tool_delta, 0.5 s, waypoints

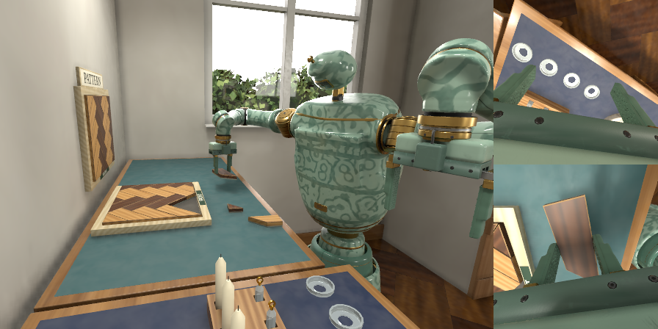R -97 296 1153, 0 100 0, 88 0 48, 49. L 289 165 400, 1 100 0, 59 0 -81, 110. Base. Camera 378, 1 23 97, 100 -3 0

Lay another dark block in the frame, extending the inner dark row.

R441422500500499410490 L500500500 B500500500
